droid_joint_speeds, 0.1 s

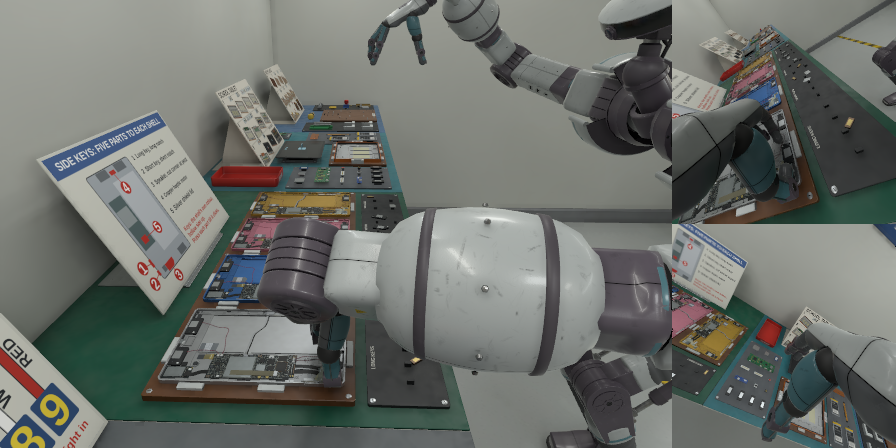R joints 140 74 -65 111 86 -95 35, 648 -418 360, 0 0 -100, 100 0 0, 119, tips 21 -14 152, 30 130 154, 6 130 155. L joints 120 66 -86 77 125 -77 -75, 754 469 5, -3 -2 -100, -16 99 -2, 25, tips 25 -26 133, 26 -88 136, 9 -55 82. Torso joints 273. Base. Camera 693 970 444, 9 -91 -41, -100 -10 -1

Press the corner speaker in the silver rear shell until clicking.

[0.00, 0.00, 0.00, 0.00, 0.00, 0.00, 0.00, 0.00, 0.000, 0.000, 0.000, 0.000, 0.000, 0.000, 0.000, 0.000, 0.000, -0.06, 0.01, 0.06, -0.06, 0.16, -0.01, -0.09, 0.78, 0.000, 0.000, 0.000, 0.000, 0.000, 0.000, 0.000, 0.000, 0.000, 0.000, 0.000, 0.000, 0.00]
